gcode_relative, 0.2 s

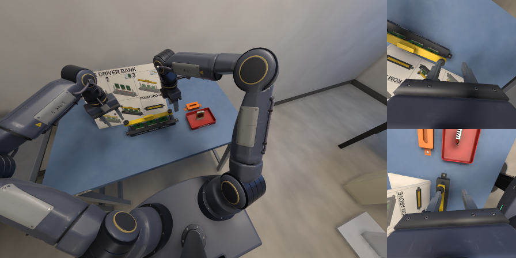R 508 -90 169, 0 0 -100, -98 -21 0, 50. L 511 189 170, 0 0 -100, -35 94 0, 50. Base. Camera 40 -24 646, 52 -19 -83, -35 -94 0

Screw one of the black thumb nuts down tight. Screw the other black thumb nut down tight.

T1 G91 G1 X-11.6 Y-7.8 Z5.9 A0.0 B-0.1 C4.4 S50.1
T2 G91 G1 X-12.4 Y7.4 Z5.9 A0.0 B-0.1 C4.4 S50.1
